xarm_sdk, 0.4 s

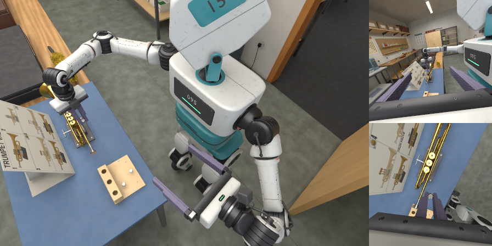R 466 -359 197, 0 1 -100, -99 -14 0, 15. L 358 157 450, 10 -99 -13, -99 -9 -6, 128. Base. Camera 508 326 995, -40 -39 -83, -74 67 4
right.set_servo_cartesian([466.0, -359.5, 196.8, -180.0, 0.7, -81.9])
right.set_gripper_position(99)
left.set_servo_cartesian([357.8, 156.9, 450.1, -154.3, -81.5, -110.3])
left.set_gripper_position(850)
base.move(0.0, 0.0, 0.0)

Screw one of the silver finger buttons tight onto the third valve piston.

right.set_servo_cartesian([489.2, -450.3, 194.8, -179.8, 0.1, -69.6])
right.set_gripper_position(0)
